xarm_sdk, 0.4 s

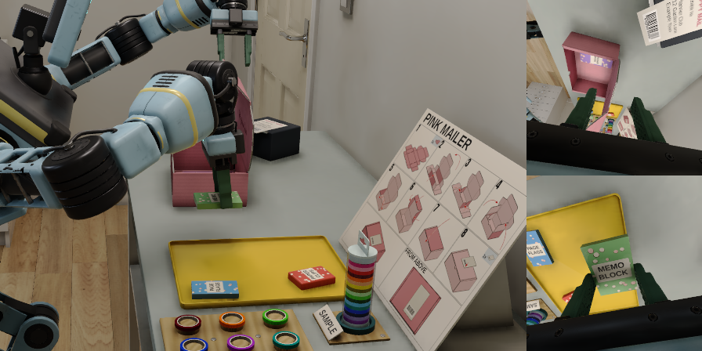R 522 -308 111, 13 -2 -99, -1 100 -2, 55. L 620 226 251, -3 -54 -84, 100 -4 -1, 51. Base. Camera 330 -1576 599, 19 92 -33, 98 -19 5
right.set_servo_cartesian([522.1, -307.9, 111.2, -178.8, 7.4, -179.1])
right.set_gripper_position(428)
left.set_servo_cartesian([619.6, 226.2, 250.9, -179.5, 32.5, 88.1])
left.set_gripper_position(391)
base.move(0.0, 0.0, 0.0)

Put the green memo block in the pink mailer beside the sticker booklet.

right.set_servo_cartesian([515.0, -212.3, 115.7, -179.0, 7.8, -181.1])
right.set_gripper_position(407)
left.set_servo_cartesian([619.8, 226.3, 250.7, -179.5, 32.5, 88.1])
base.move(-0.1, 0.0, 0.0)
